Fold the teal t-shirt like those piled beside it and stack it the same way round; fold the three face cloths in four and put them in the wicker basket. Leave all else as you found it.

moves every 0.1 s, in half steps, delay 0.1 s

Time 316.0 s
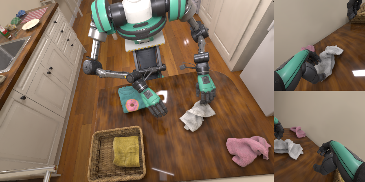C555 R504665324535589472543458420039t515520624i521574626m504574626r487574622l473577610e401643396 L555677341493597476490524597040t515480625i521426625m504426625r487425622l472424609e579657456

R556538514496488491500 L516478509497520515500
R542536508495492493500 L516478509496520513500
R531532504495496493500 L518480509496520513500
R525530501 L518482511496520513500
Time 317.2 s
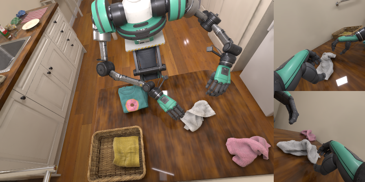C555 R525684326547583470546448428039t515520624i521574626m504574626r487574622l473577610e417653401 L565666348459589481522530593040t515481625i521426625m504426625r487425622l472424609e594644462

R505516493500500498500 L514492508500512508500
R502512491500500498500 L512494508499510506500
R501510494 L511496506497508507500
R500506498 L507496503
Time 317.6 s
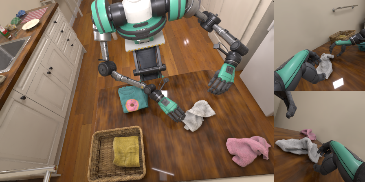C555 R526688325548582470545447428039t515520624i521574626m504574626r487574622l473577610e420654401 L568664350452586484528532590040t515481625i521426625m504426625r487425622l472424609e593645461

hold
hold
hold
R502500502500502498500
R503500504499508496500m500501500r500501500
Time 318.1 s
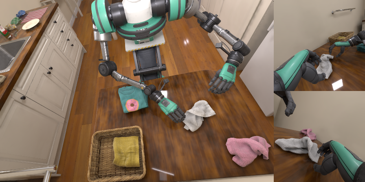C555 R526688324548582470545447428039t515520624i521574626m504574626r487574622l473577610e420654401 L569664350451585484529534590040t515481625i521426625m504426625r487425622l472424609e593645461

R505500505499512494500
R505498505499514494500t500499501i500501500
R505498507498516492500
R505500507498518492500t500499500l500501500
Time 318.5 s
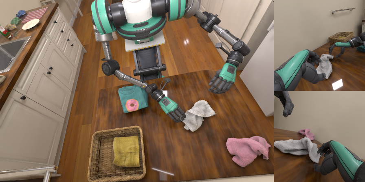C555 R527688325549580466538445425039t515520624i521574626m504575626r487575622l473577610e424659407 L569664350451585484529534590040t515481625i521426625m504426625r487425622l472424609e593645461

R507502507498520492500
R509500506498520490500
R509500504498522490500e551518553
R509502504498522490500e549510544 Le506494501
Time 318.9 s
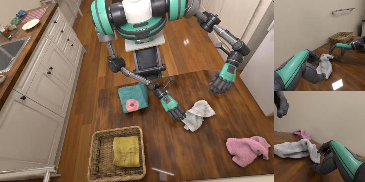C555 R528688326549577458524443422041t514519624i521575626m504575626r487575622l472577610e433664418 L569664350451585484529534590040t515481625i521426625m504426625r487425622l472424609e593645461

R511502502498522490500e543506534
R511502502498520492500e538500527
R511502504498520492500e532498516
R511500502496518491500e524496508
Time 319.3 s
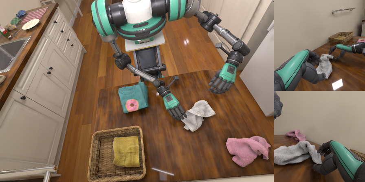C555 R530689326547573450507441420041t514519624i521575626m504575626r487575622l472577610e442666426 L569664350451585484529534590040t515481625i521426625m504426625r487425622l472424609e594644461

R509504502498518492500e521496502
R508504500499516494500e518496499
R508502500499512494500e513494495
R506500501499510494500e509496492
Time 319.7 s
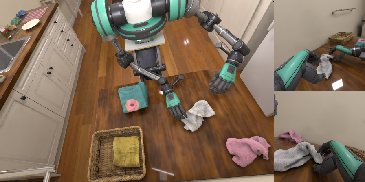C555 R532689326544570444494440420041t514519624i521575626m504575626r487575622l472577610e447665427 L569664350451585484529534590040t515481625i521426625m504426625r487425622l472424609e594644461

R504500501
hold
hold
hold
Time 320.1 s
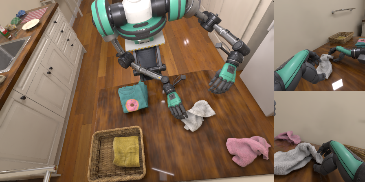C555 R533689326543569442489440421040t515519624i521575626m504575626r487575622l472577610e448664426 L569664350451585484529534590040t515481625i521426625m504426625r487425622l472424609e594644461

R503500495
R507500493t501499501e503494483
R508500490e499492476
R506500489e497492476
R504500487t500498500e498492478
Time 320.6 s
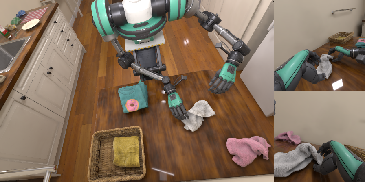C555 R535689325543569442489440421040t515519625i521575626m504575626r487575622l472577610e448663423 L569664350451585484529534590040t515481625i521426625m504426625r487425622l472424609e594644461

R503498485500498500500e497492476
R503500485e495492476
R502500487500498500500e494494479
R500500490500496502500e492494481
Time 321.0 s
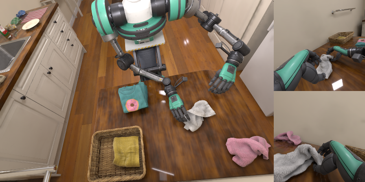C555 R535689322544569442489440421041t516518625i521575626m504575626r487575622l472577610e448662418 L569664350451585484529534590040t515481625i521426625m504426625r487425622l472424609e594644461

R498500490498496502500t499500500i500499500m500499500l500499500e488496482
R495498493498496502500e484496483
R493498495498494502500r500498500e481498483
R493496493498494502500t499501500i500499500r500499500l500499500e479496484
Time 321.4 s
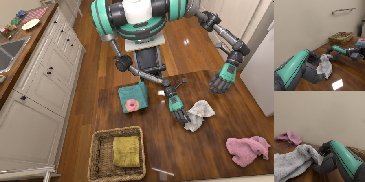C555 R535689320544569443492440421040t516519625i521574626m504574626r487575622l472577610e445661414 L569664350451585484529534590040t515481625i521426625m504426625r487425622l472424609e594644461

R493498495501494504500m500499500r500497500e481496483
R493496497501494504500t500502500i500499500r500499500l500499500e481496483
R493496497498494502500r500499500l500499500e479494486
R493498495498494502500i500499500
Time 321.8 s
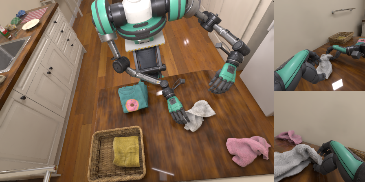C555 R534689320545570445497439421038t515520625i521573626m504573626r487573622l472576610e441660411 L569664350451585484529534590040t515481625i521426625m504426625r487425622l472424609e594644461

R493498495500492502500t500501500m500499500r500499500l500499500
R493498497500492502500t500501500i500499500
R493498495498494502500t500502500i500499500r500498500l500498500
R495496497498494500500r500500499l500499500
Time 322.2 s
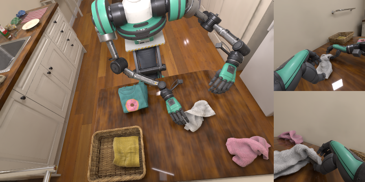C555 R532689319547571447502439421036t515521625i521572626m504572626r487572622l472575610e437659409 L569664350451585484529534590040t515481625i521426625m504426625r487425622l472424609e594644461

R493496497500494500500t500502500i500499500m500499500r500498500l500498500
R493498497500494502500t500501500r500501500l500499500
R493498497498494502500
Rr500501500
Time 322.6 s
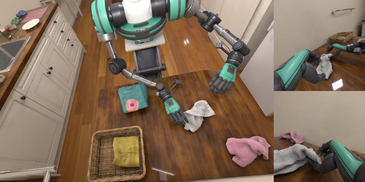C555 R531688318548571448506438421034t515523625i521571626m504571626r487571622l472573610e435659408 L569664350451585484529534590040t515481625i521426625m504426625r487425622l472424609e594644461

hold
hold
R498504500
R496510499502500500500
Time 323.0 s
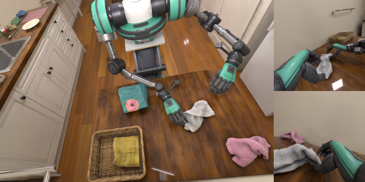C555 R531688318549571449508438422033t515523625i521571626m504571626r487572622l472573610e434659407 L569664350451585484529534590040t515481625i521426625m504426625r487425622l472424609e594644461

R494510499502498502500
R493504497500498502500
R493500497498496502500
R493498497498496502500
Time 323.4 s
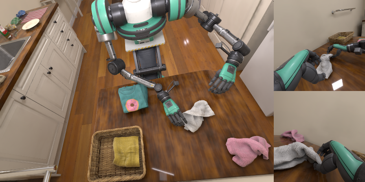C555 R529690318549571450509438422033t515523625i521571626m504571626r487572622l472573610e433659407 L569664350451585484529534590040t515481625i521426625m504426625r487425622l472424609e594644461

R495498497498494502500
R495498495498494502500
R493498495499496504500
R493498497499496504500
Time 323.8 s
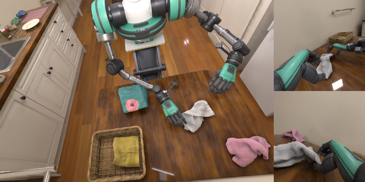C555 R528690317549572451513438423033t515523625i521571626m504571626r487572622l472573610e431658406 L569664350451585484529534590040t515481625i521426625m504426625r487425622l472424609e594644461

R495500497498494502500
R495500497498494502500
R495498497499496504500
R495498497498496502500
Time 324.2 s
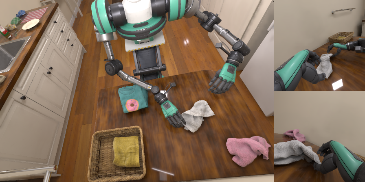C555 R527689316549572452518437424033t515523625i521571626m504571626r487572622l472573610e429657405 L569664350451585484529534590040t515481625i521426625m504426625r487425622l472424609e594644461

hold
hold
hold
R502498498498496502500r500499500
R503498495499494504500i500499500m500499500
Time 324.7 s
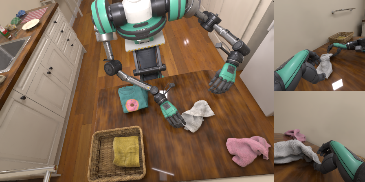C555 R527689316549573452519437425033t515523625i521571626m504571626r487572622l472573610e428657404 L569664350451585484529534590040t515481625i521426625m504426625r487425622l472424609e594644461

R503498493497494505500
R503498495497494505500t500501500
R504498497497494505500
R502498498499494504500t500503500i500497500m500497500r500497500l500498500
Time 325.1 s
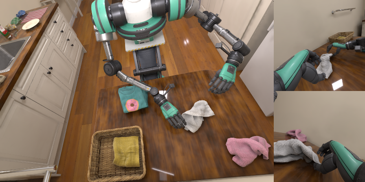C555 R527689315549573453525436427032t515523625i521570626m504570626r487571622l472573610e428656402 L569664350451585484529534590040t515481625i521426625m504426625r487425622l472424609e594644461

R500500500499492504500t500506499m500498500r500493500l500493500
R500500500499492506500t500503500m500498500r500498500l500498500
R500500502499492506500t500505499i500498499m500498499r500495500l500495500
R501498504501490506500t500511497i500494498m500496498r500496500l500495500
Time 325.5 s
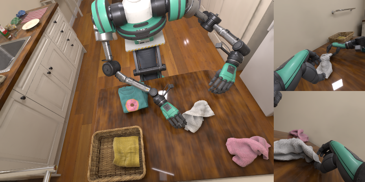C555 R527689315549574454531437429026t516527624i521568625m504568626r487566622l472569610e427654400 L569664350451585484529534590040t515481625i521426625m504426625r487425622l472424609e594644461

R501498504501490506500t499503500i500495500m500495500r500497500l500496500
R500500502499492506500t500506499i500497500m500499500r500498500l501497500
R501500504499494504500t500496502i500502501m500500501r500498500l501498500
R498500502500496502500t500501501i500497501m500496501r500496500l500496500
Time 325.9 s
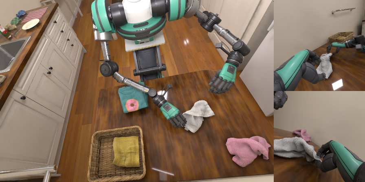C555 R528689315548577458538438431015t515533624i521563625m504564625r487563622l472565610e425651397 L569664350451585484529534590040t515481625i521426625m504426625r487425622l472424609e594644461

R498500502500496502500t500501501r500496500
R498500502499496504500t500504500i500495500m500495500r500495500l500496500
R499500504499496504500t500504499i500496499m500497499r500496500l500496500
Rt501509497i500494498m500497498r500495500l500495500
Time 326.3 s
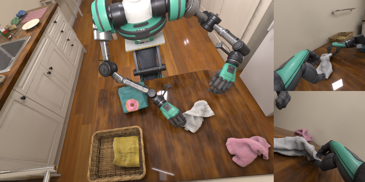C555 R527690316548578459541439433011t515534624i521560626m504560626r487559622l472561610e423650395 L569664350451585484529534590040t515481625i521426625m504426625r487425622l472424609e594644461

R500498502500498502500t500501500i500497500m500497500r500499500l500499500
Rt500504499i500498500m500499500r500498500l500498499
Rt501515494i499492497m500496499
Rt504530486i499484493m500492496r500497500l500497500
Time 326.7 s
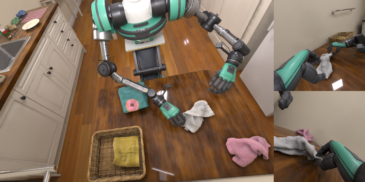C555 R527689316547578459544439434004t516538624i521556625m504557625r487555622l472557609e423648394 L569664350451585484529534590040t515481625i521426625m504426625r487425622l472424609e594644461

Rt504532483i499482492m501491496
hold
Rt504529484i497480492m501492497r500498500l501498500
hold
